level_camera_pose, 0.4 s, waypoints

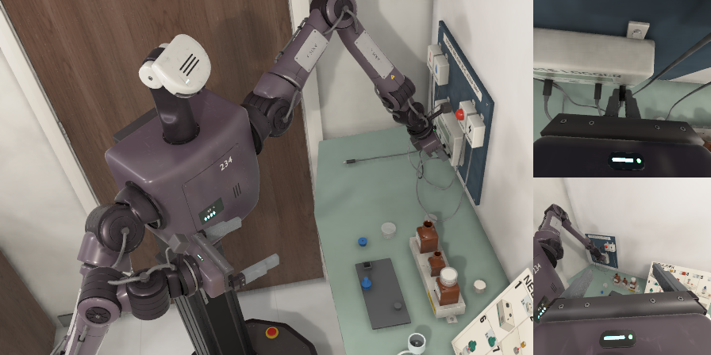R -146 849 708, 81 16 57, 58 -3 -81, 110. L 335 1264 1315, 50 87 5, 11 0 -99, 10. Base. Camera 1407, -10 70 71, 99 14 0
R463712427581516557558497419110 L584816579550587505511500401010 B500500500

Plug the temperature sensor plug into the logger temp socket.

L583816579550587505511500401033
